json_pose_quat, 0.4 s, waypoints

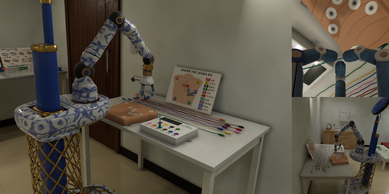R 431 -125 148, -11 -3 -99, 98 17 -12, 11, tips 0 -14 132, 12 7 132, -12 7 133. Base. Camera -717 -1221 614, 70 66 -28, 69 -72 3
{"arm": {"position": [0.431, -0.125, 0.148], "rotation": [0.033, -0.641, -0.765, 0.047], "gripper": 0.011, "thumb": [0.000, -0.014, 0.132], "index": [0.012, 0.007, 0.132], "middle": [-0.012, 0.007, 0.133]}, "base": [0.000, 0.000, 0.000]}

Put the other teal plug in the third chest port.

{"arm": {"position": [0.480, -0.019, 0.147], "rotation": [0.056, -0.802, -0.593, 0.047], "gripper": 0.012, "index": [0.012, 0.007, 0.133]}}
